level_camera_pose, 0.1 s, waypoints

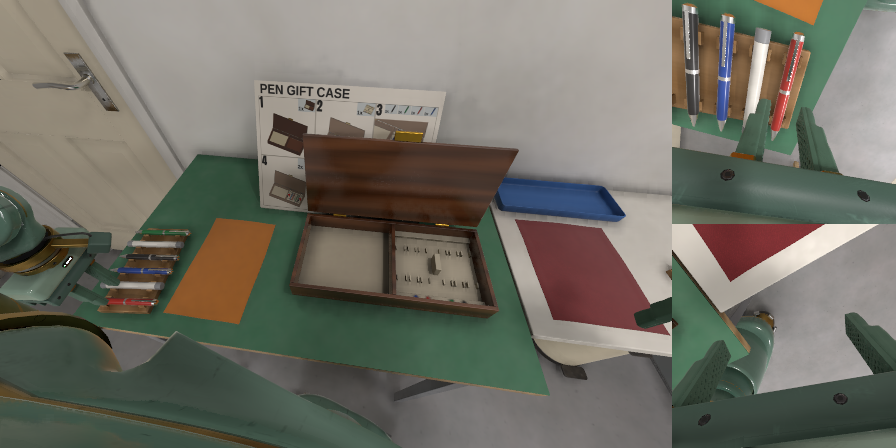R 488 353 86, 0 100 0, 92 0 -39, 110. L -425 433 184, 0 100 0, -3 0 -100, 26. Base. Head 23 52. Camera 507, 0 79 62, 100 0 0
R622588271500600500592500461110 L394608296500600500497500400026 B500500500 E500500

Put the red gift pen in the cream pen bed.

L394612296500600500498500400026
